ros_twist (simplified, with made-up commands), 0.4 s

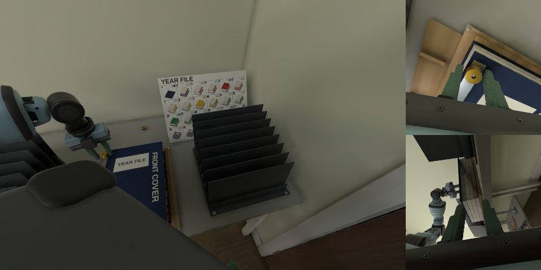R 247 -14 26, 29 96 -3, 1 -3 -100, 28. L 294 533 102, 0 0 -100, 86 -52 0, 33. Base. Head 30 45. Camera 193 41 538, 61 35 -71, 50 -87 0

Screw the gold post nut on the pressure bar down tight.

right_twist: {linear: {x: 0.000, y: 0.000, z: 0.000}, angular: {x: 0.00, y: 0.00, z: 0.00}}
right_gripper: {position: 0.028}
left_twist: {linear: {x: -0.001, y: 0.000, z: 0.000}, angular: {x: -0.01, y: 0.00, z: 1.97}}
left_gripper: {position: 0.000}
cmd_vel: {linear: {x: 0.000, y: 0.000}, angular: {z: 0.000}}
head: {pan: 0.00, tilt: 0.00}
